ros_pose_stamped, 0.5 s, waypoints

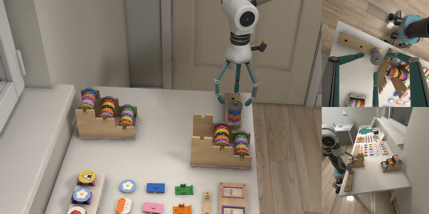R 225 -441 134, 2 10 -100, 35 93 10, 78, tips 0 -46 199, 39 23 199, -38 23 199. Base. Camera 629 727 1115, -10 -76 -64, -99 15 -2
pose: {position: {x: 0.2252, y: -0.4411, z: 0.1341}, orientation: {x: 0.180, y: 0.982, z: 0.049, w: 0.000}}
gripper: {position: 0.0779}
thumb: {thumb_x: 0.0000, thumb_y: -0.0465, thumb_z: 0.1994}
index: {index_x: 0.0385, index_y: 0.0231, index_z: 0.1991}
middle: {middle_x: -0.0382, middle_y: 0.0231, middle_z: 0.1995}
base: {forward: 0.0000, left: 0.0000, turn_left: 0.000}

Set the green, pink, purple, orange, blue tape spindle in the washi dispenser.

pose: {position: {x: 0.2211, y: -0.4736, z: 0.1327}, orientation: {x: 0.435, y: 0.849, z: 0.293, w: -0.068}}
gripper: {position: 0.0809}
thumb: {thumb_x: 0.0000, thumb_y: -0.0466, thumb_z: 0.1998}
index: {index_x: 0.0402, index_y: 0.0241, index_z: 0.1992}
middle: {middle_x: -0.0410, middle_y: 0.0238, middle_z: 0.1999}
base: {forward: -0.0001, left: 0.0000, turn_left: 0.000}
